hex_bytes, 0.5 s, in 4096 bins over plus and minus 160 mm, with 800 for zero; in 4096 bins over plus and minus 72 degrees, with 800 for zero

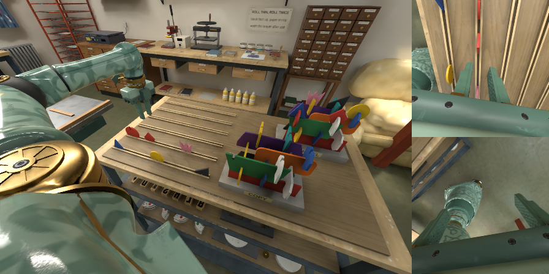R 412 227 -89, 0 100 0, 69 0 -72, 110. L -244 351 547, 1 100 -1, 53 0 85, 26. Base. Head 46 41. Camera 520, 0 66 76, 100 0 0

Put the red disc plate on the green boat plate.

800800800800800800000CA26E2A5C8007FF6E6C44800800800800800
